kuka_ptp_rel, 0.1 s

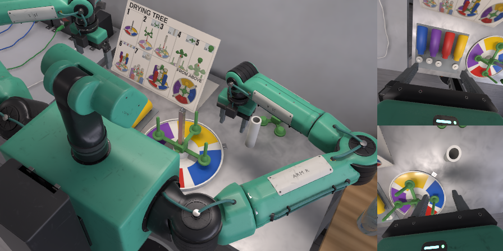R joints 96 37 -96 113 -87 85 -106, 517 -122 180, 0 0 -100, 2 -100 0, 62. L joints 129 75 -114 127 -74 94 52, 423 356 284, 1 -1 -100, 2 -100 1, 110. Torso joints 584. Base. Camera -237 -396 1141, 54 31 -78, 54 -84 4

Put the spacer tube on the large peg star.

R: PTP_REL {A1 -0.33, A2 0.10, A3 0.09, A4 -3.06, A5 -0.04, A6 0.14, A7 -3.14}
L: PTP_REL {A1 0.04, A2 -0.04, A3 0.02, A4 -0.02, A5 0.05, A6 0.03, A7 0.02}
